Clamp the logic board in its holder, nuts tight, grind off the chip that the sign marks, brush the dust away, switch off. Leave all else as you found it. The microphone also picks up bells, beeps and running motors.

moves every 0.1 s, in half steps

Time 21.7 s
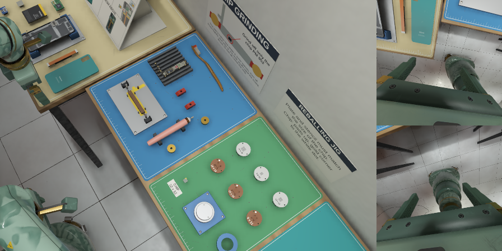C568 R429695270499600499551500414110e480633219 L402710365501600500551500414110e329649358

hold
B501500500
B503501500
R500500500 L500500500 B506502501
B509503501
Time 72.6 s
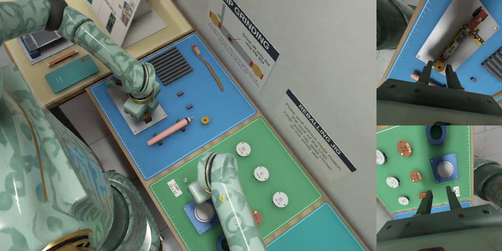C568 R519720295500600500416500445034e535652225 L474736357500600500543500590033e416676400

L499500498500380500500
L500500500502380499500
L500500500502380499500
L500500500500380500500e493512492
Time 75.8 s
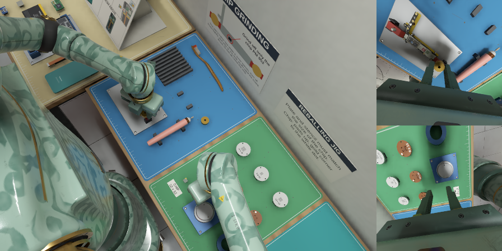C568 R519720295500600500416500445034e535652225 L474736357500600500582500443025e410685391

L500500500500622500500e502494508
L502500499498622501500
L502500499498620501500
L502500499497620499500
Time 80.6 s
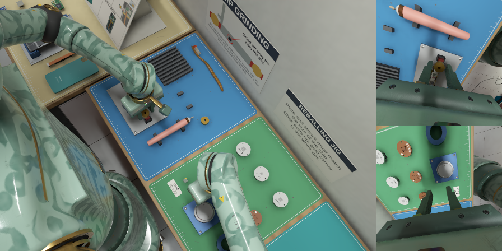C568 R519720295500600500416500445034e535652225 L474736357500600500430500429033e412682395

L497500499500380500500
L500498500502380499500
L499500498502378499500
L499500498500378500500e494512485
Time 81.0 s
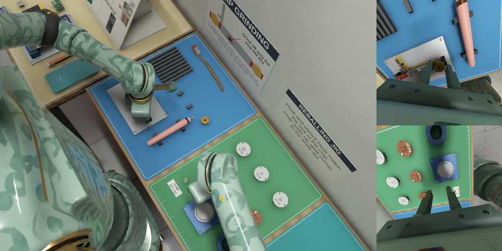C568 R519720295500600500416500445034e535652225 L474736357501600500509500400033e411684394

L500500500500378500500
L500498500500378500500
L500498500500380500500
L499500498500380500500e492514486
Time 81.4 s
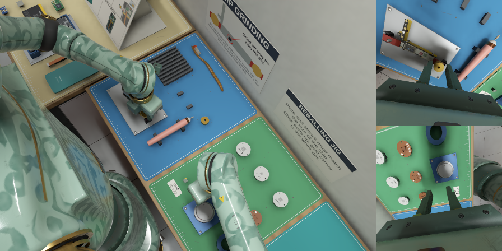C568 R519720295500600500416500445034e535652225 L474736357500600500582500443033e410686391

L497500499500386500500
L499500498500426500500
L500498500502472499467
hold
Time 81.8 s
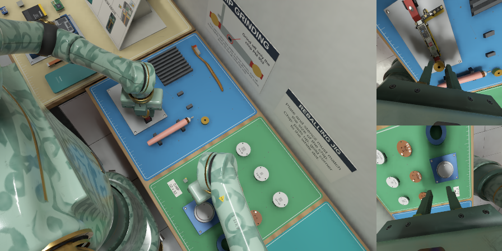C568 R519720295500600500416500445034e535652225 L474736357500600500600500495025e409687389

hold
hold
L500500500500508500500
L500500500500548500500
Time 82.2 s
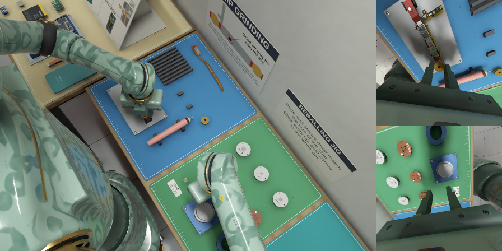C568 R519720295500600500416500445034e535652225 L474736357500600500599500489025e409687389

L500500500500594500500
L500500500498616501500
L500500500498620501500e505492509
L500500500500622500500
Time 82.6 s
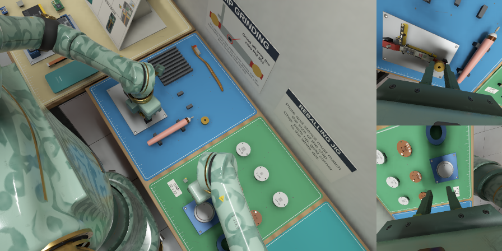C568 R519720295500600500416500445034e535652225 L474736357500600500560500420025e410685392

L500500500500622500500
L502500499500622500500
L502500499498622501500
L502500499498620501500e504494507
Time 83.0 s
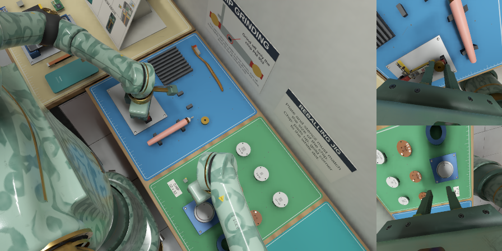C568 R519720295500600500416500445034e535652225 L474736357500600500476500403025e412683394

L502500499500620500500
L502500499499622498500
L502500499498622501500
L501500497498622501500
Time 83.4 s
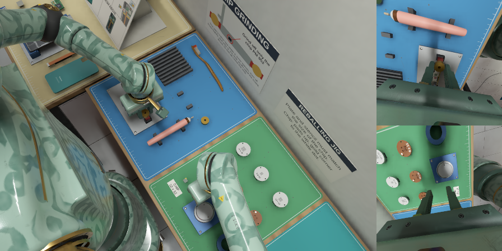C568 R519720295500600500416500445034e535652225 L474736357500600500410500456025e413681396

L501500497500620500500
L501500497500620500500e502494503
L501500497498622501500
L501500497498622501500
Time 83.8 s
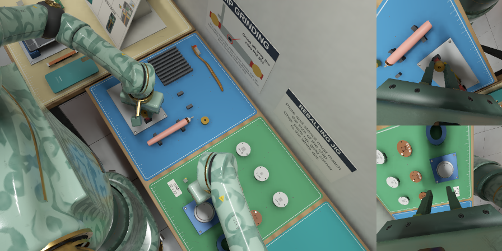C568 R519720295500600500416500445034e535652225 L474736357500600500409500541025e414679397

L499500498498622501500
L499500498498622501500e503496505
L499500498498622501500
L499500498500622500500
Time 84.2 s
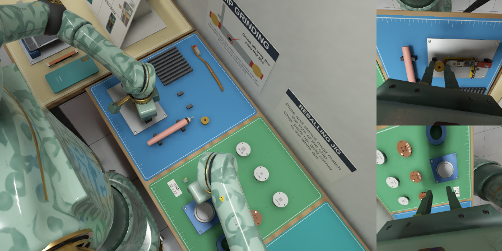C568 R519720295500600500416500445034e535652225 L474736357500600501473499596025e415678399

L499500498497622499500
L499500498498620501500
L499500498498620501500
L499498498498622501500e502494503
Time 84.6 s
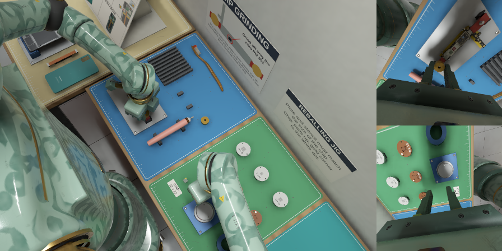C568 R519720295500600500416500445034e535652225 L474736357500600500556500583025e416675400

L500498500498614501500
L500498500498572501500
L500498500500528500500
hold
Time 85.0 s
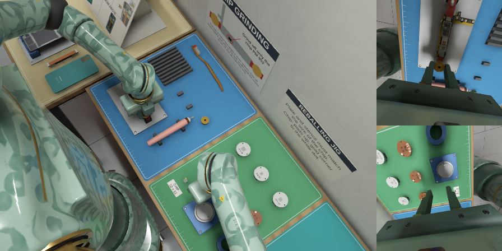C568 R519720295500600500416500445034e535652225 L474736357500600500586500551025e417675401

hold
L500498500500500500510
L500498500500500500508
hold
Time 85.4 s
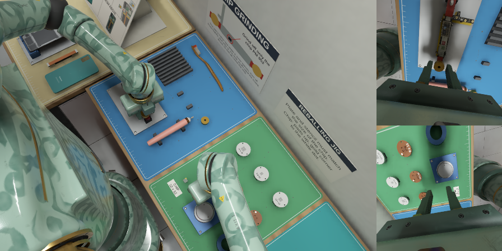C568 R519720295500600500416500445034e535652225 L474736357500600500586500551033e417675401

hold
L497500499500492500500
L497500499500452500500
L500500500500408500500
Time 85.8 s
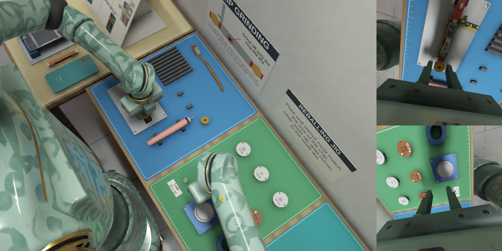C568 R519720295500600500416500445034e535652225 L474736357500600500572500569033e416675401

L500500500500384500500
L500500500500378500500e493512492
L500500500502378499500
L497500499502378499500
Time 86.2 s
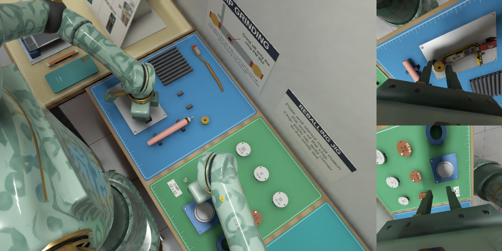C568 R519720295500600500416500445034e535652225 L474736357500600500494500600033e415677399

L500498500502378499500
L500498500500378500500
L499500498500380500500e494512490
L499500498500380500500
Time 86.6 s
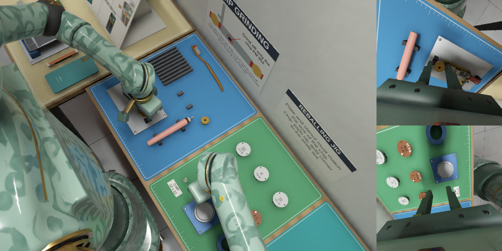C568 R519720295500600500416500445034e535652225 L474736357500600500419500559033e414678398

L500500500500380500500
L500498500501378502500
L500498500501378502500e494512490
L500500500502380499500
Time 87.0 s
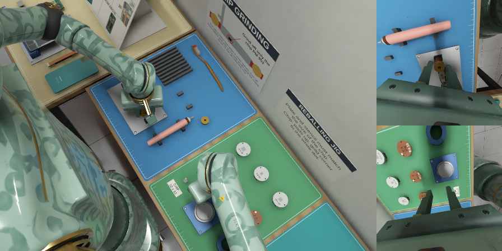C568 R519720295500600500416500445034e535652225 L474736357500600500403500476033e413680397

L497500499502380499500
L499498498502378499500
L500500500500378500500
L500500500500378500500e494512490
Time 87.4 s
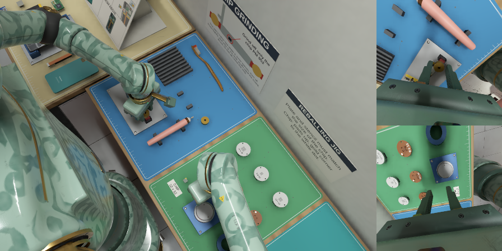C568 R519720295500600500416500445034e535652225 L474736357500600500456500410033e412682395

L500500500500378500500
L499498498500380500500
L500500500500380500500
L500500500500378500500e492514486
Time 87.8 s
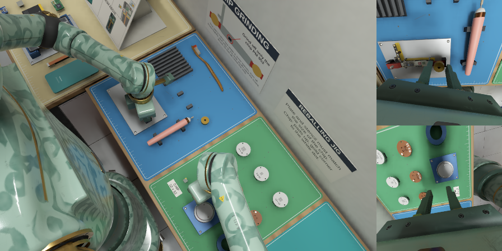C568 R519720295500600500416500445034e535652225 L474736357500600500541500409033e411684393

L499500498500378500500
L499498498502378499500
L498498501502380499500
L498500501500388500500
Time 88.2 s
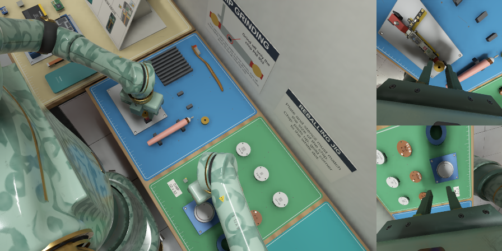C568 R519720295500600500416500445034e535652225 L474736357500600500596500473033e410687390

L500500500500428500500
L500500500500470500467
hold
hold
hold
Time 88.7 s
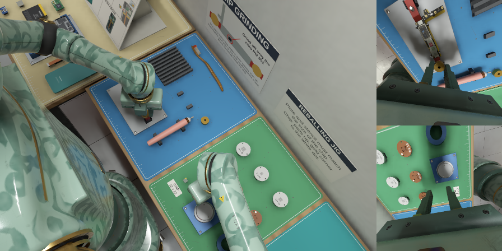C568 R519720295500600500416500445034e535652225 L474736357500600500600500495025e409687390

L499500498500510500500e499504494
L499500498500550500500
L499500498500594500500
L499500498500616500500
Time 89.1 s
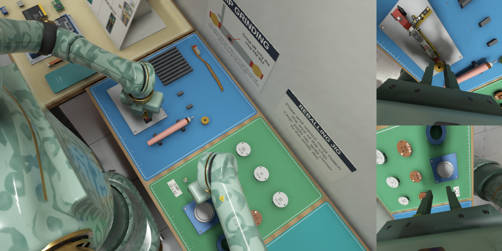C568 R519720295500600500416500445034e535652225 L474736357500600500592500462025e410687390

L500500500500620500500
L500500500498622501500
L500500500498622501500e505492509
L499500498500620500500
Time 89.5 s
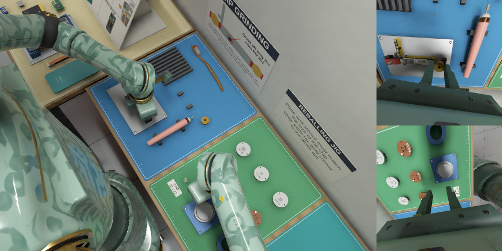C568 R519720295500600500416500445034e535652225 L474736357500600500530500405025e411684393

L499500498500620500500
L499500498500622500500
L499500498498622501500
L499500498498622501500e504494507
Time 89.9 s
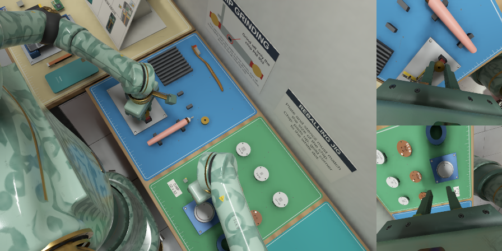C568 R519720295500600500416500445034e535652225 L474736357500600500446500416025e412682395

L499500498498622501500
L499500498500622500500
L499500498500620500500
L499500498498620501500
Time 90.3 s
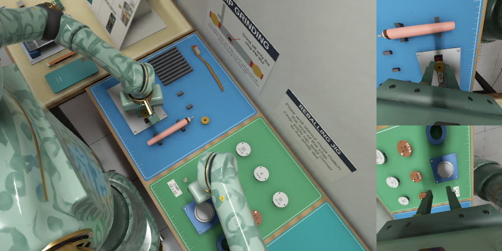C568 R519720295500600500416500445034e535652225 L474736357501600500401501487025e413680397

L499500498498622501500e505492504
L499500498500622500500
L500500500500622500500
L500500500500622500500
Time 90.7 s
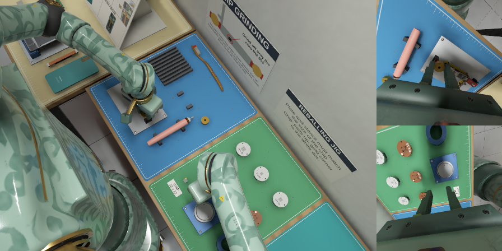C568 R519720295500600500416500445034e535652225 L474736357500600500427500568025e414678398

L500500500500622500500e505494504
L499500498500620500500
L499500498500620500500
L499500498500622500500
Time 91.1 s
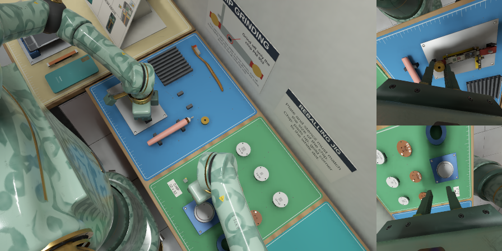C568 R519720295500600500416500445034e535652225 L474737357501600500505500600025e415676400

L500500500500622500500
L500500500500622500500e504496503
L500500500500612500500
L500500500500572500500
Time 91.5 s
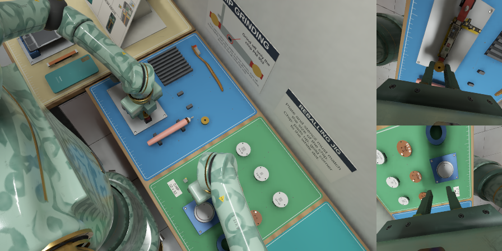C568 R519720295500600500416500445034e535652225 L474737357501600500579499562025e416675401

L499500498501530502500
hold
hold
L500498500498498501510
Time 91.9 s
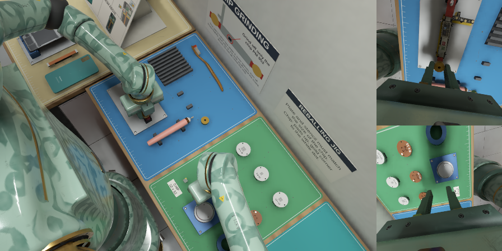C568 R519720295500600500416500445034e535652225 L474737357500600501586499551025e417675401

L500498500498498501508
L500500500500492500500
L500500500500452500500
L497500499500408500500
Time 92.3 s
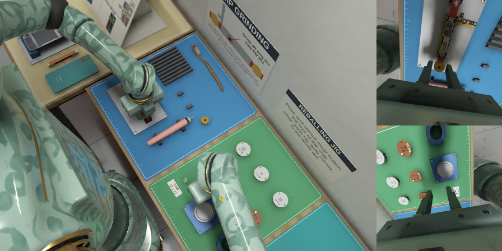C568 R519720295500600500416500445034e535652225 L474737357500600500578500562033e417675401

L498500501502384499500
L500500500502378499500e491512491
L500498500502378499500
L500498500500378500500
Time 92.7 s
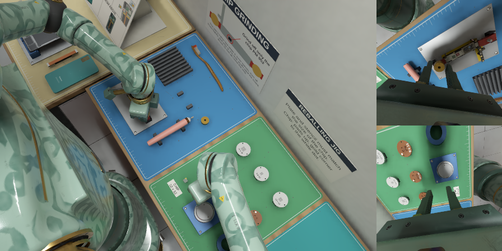C568 R519720295500600500416500445034e535652225 L474737357500600500504500600033e415677399

L500498500500378500500
L500500500502380499500e493512492
L499500498502380499500
L499500498500378500500
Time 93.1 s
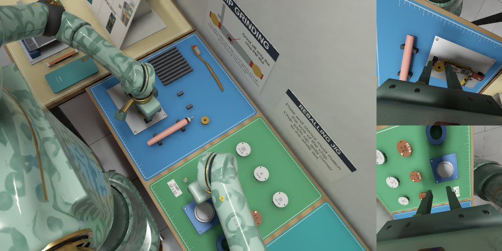C568 R519720295500600500416500445034e535652225 L474737357500600500426500568033e414679398

L500500500500378500500
L500500500500378500500
L500498500502380499500e494512490
L499498498500380500500
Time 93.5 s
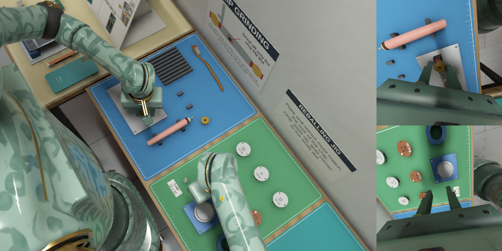C568 R519720295500600500416500445034e535652225 L474736357501600500401501486033e413680397

L499500498500380500500
L500500500501378502500
L500500500501378502500e495512487
L498500501500378500500
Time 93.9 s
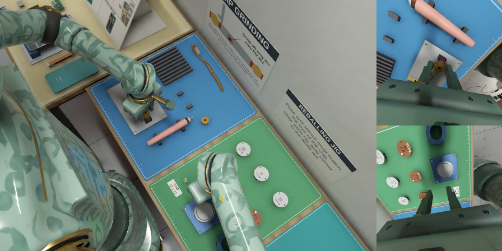C568 R519720295500600500416500445034e535652225 L474736357500600500447500415033e412682395

L497500499502380499500
L499500498502380499500
L502498499500378500500
L500498500500378500500e493514488
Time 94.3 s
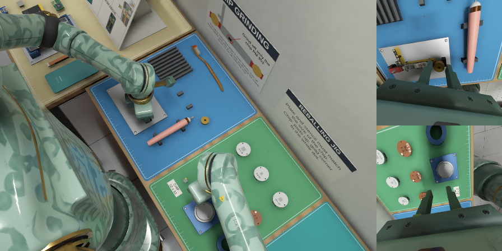C568 R519720295500600500416500445034e535652225 L474736357500600500531500405033e411684393

L497500499500380500500
L497500499502380499500
L500498500502378499500
L500498500500386500500e494512485
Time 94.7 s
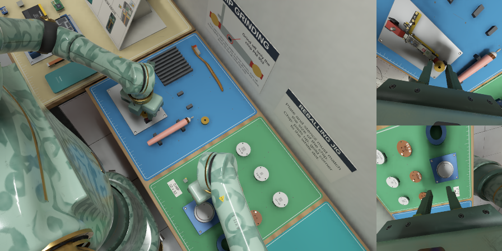C568 R519720295500600500416500445034e535652225 L474736357500600500593500463033e410687390

L500500500500428500500
L500500500500472500467
hold
hold
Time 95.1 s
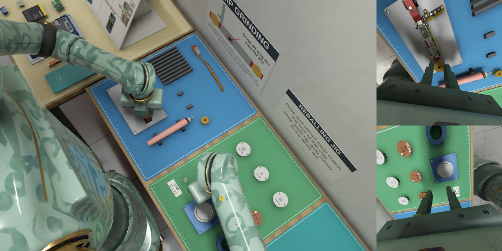C568 R519720295500600500416500445034e535652225 L474737357500600500600500495025e409688389

hold
L500498500500508500500
L500498500500548500500
L500500500500594500500
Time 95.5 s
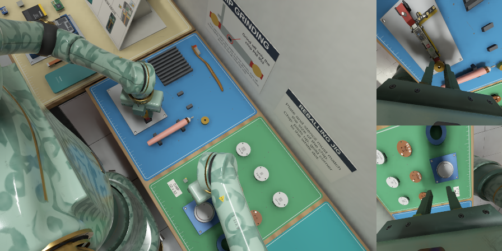C568 R519720295500600500416500445034e535652225 L474737357500600500596500472025e409688389

L500498500500616500500
L500498500500620500500
L500498500498622501500
L500498500498622501500e502492508
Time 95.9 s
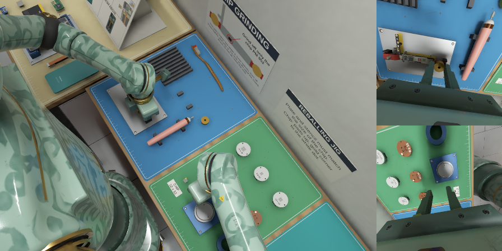C568 R519720295500600500416500445034e535652225 L474737357500600500541500409025e411685392

L500500500500622500500
L500500500499622498500
L500500500500622500500
L500498500500620500500
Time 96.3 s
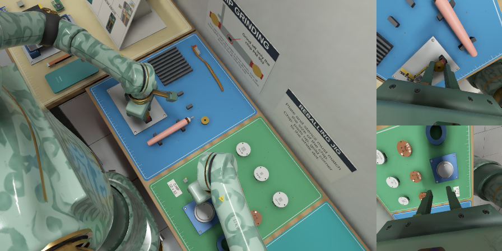C568 R519720295500600500416500445034e535652225 L474737357500600500456500410025e412683394

L500498500498620501500
L500498500498622501500e504494507
L500498500500622500500
L500500500500622500500
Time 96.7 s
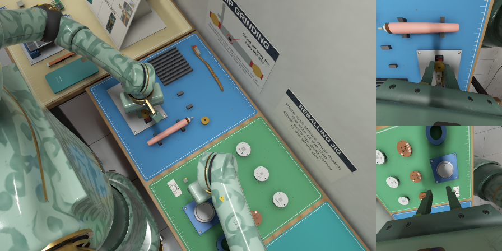C568 R519720295500600500416500445034e535652225 L474737357500600500403500476025e413681396

L500500500500622500500
L500500500500622500500
L500498500500622500500
L500498500500618500500
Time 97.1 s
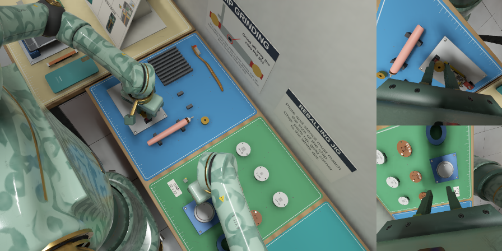C568 R519720295500600500416500445034e535652225 L474737357500600500419500559025e414679398

L500500500500456500500
hold
hold
hold
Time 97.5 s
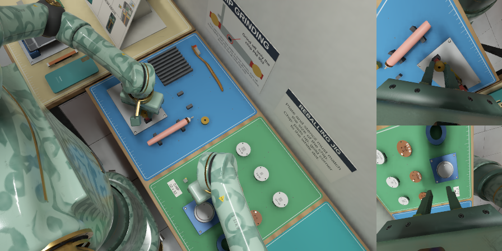C568 R519720295500600500416500445034e535652225 L474737357500600500406500533024e414679398

hold
L499500498500514500500
L499500498500530500500
L499500498500538500500
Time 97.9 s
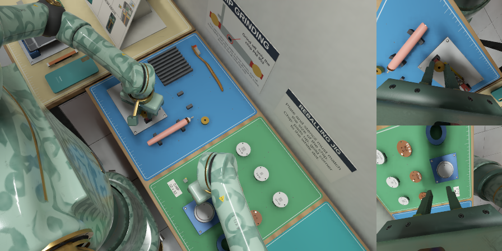C568 R519720295500600500416500445034e535652225 L474737357500600500410500544025e414678398

L500500500500540500500
L500500500500542500500
L500500500500542500500
L500500500500540500500
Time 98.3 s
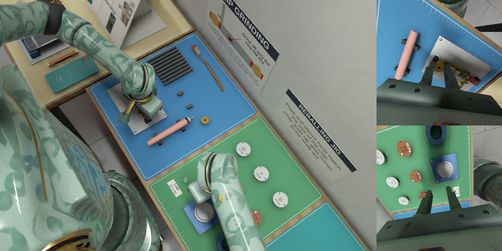C568 R519720295500600500416500445034e535652225 L474737357500600500426500568025e415678399

L500498500500540500500e499502498
L500498500500540500500
L499498498500538500500
L500500500500538500500
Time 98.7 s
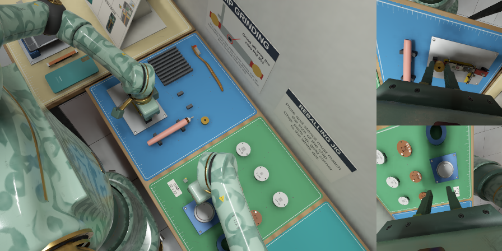C568 R519720295500600500416500445034e535652225 L474737357500600500447500585025e415678399

L500500500500538500500
L500500500500526500500
hold
hold
